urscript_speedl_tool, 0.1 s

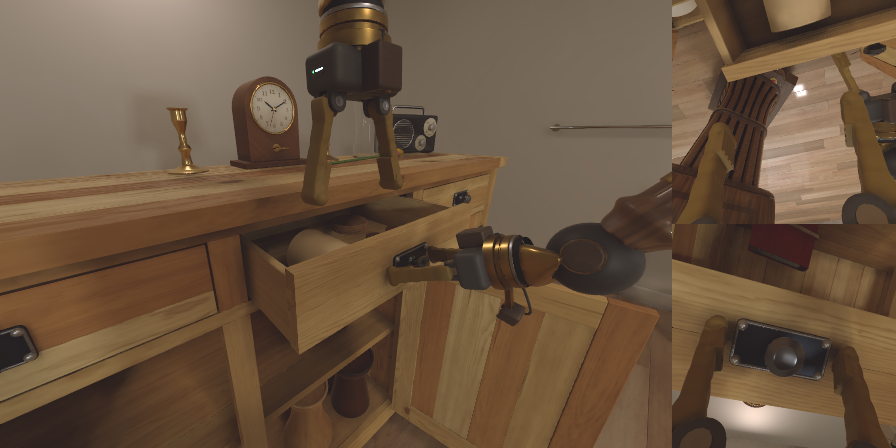R 133 206 380, -59 41 69, -76 -1 -65, 100. L 23 54 277, 5 100 -6, 76 1 65, 100. Camera 587, 0 33 94, 100 0 0

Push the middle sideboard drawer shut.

speedl(in_tool([-0.075, 0.007, 0.174, 0.00, 0.00, 0.00]), a=5) # right
rq_move(1) # right
speedl(in_tool([0.000, 0.000, 0.000, 0.00, 0.00, 0.00]), a=5) # left
rq_move(0) # left
